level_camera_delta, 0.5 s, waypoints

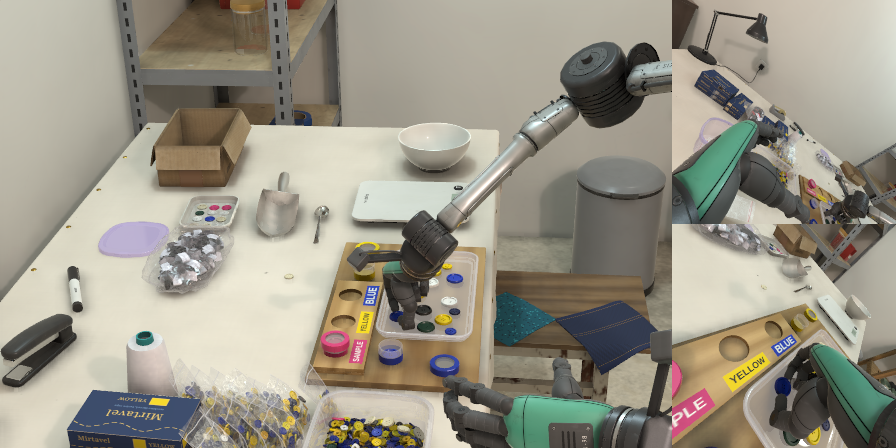R 65 901 1413, 1 100 -1, -24 1 97, 12, tips 17 27 106, 18 65 107, 6 44 72, -10 40 64, -21 39 58. L 149 638 884, -23 18 96, 97 -3 24, 96, tips 15 12 123, 21 -106 124, 4 -106 125, -13 -107 122, -28 -104 102. Camera 912, -2 46 89, 100 4 0

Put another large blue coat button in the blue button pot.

R498469488500501501488t501504499i501495499m500500494r500500495l500501495 L500500500
